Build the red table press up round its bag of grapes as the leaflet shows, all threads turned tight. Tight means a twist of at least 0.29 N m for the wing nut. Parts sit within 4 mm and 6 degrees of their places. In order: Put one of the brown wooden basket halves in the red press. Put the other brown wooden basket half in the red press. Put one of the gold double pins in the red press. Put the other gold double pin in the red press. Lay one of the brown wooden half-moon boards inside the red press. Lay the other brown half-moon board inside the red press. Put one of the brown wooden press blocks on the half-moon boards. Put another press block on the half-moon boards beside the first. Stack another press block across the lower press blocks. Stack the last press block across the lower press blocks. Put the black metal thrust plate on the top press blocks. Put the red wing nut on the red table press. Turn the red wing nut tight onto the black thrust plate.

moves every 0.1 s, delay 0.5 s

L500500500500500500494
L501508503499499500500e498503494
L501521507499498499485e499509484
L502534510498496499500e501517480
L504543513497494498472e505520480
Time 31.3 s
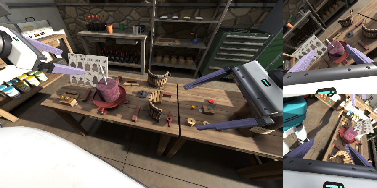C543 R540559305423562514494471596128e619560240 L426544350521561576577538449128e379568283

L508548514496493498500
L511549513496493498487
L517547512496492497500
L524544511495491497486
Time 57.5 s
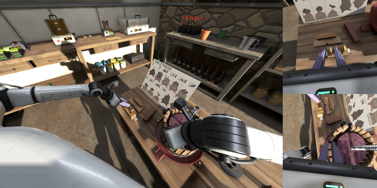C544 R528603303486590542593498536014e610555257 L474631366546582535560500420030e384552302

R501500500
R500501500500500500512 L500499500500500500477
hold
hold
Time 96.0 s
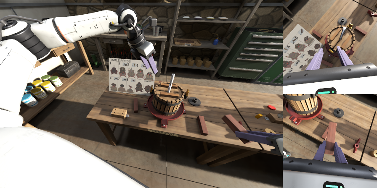C543 R612606306491583556599500516031e630544194 L513568374539587529560500420056e418519327

R466484535500505500500 L483545496499481500500
R466486535500505500500 L484545496500481500500
R466487535501506500500 L484544496500481500500
R466489536501506500500 L484542496500481500500
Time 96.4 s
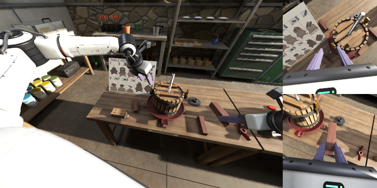C543 R598598321496583556600500507031e630549214 L507587373529587539580500439056e414524326

R466491536501506501500 L484542496500481500500e512517504
R465494536500506501500 L484543496500482500500
R466496536501506500500 L485541496500483500500
R466501534501505500500 L487534496500486500500
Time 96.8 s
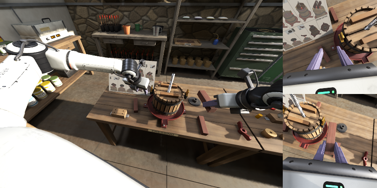C543 R583591336501583556600500499031e624549237 L499607371517587545593500465056e416531328

R468506529501505500500 L490525497500490500500
R475512519 L495513498500495500500
R483515510501501500500 L498504499500498500500
R492511503
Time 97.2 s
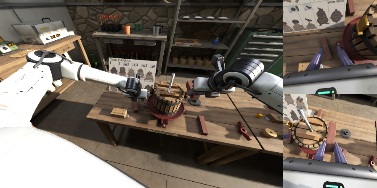C543 R567587351505583556599501489031e611548258 L492626370504587548600500492056e420539329

hold
R500500500
hold
R500500500 L500501501500500500497
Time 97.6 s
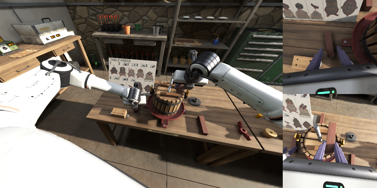C544 R554590363510583556598501482031e596548270 L488637368497587548600500507056e423545329

R500502500 L500507502500500500497
R500505500 L500515504
R501507500500499499500 L500520505
R500506500 L500520505500501500494
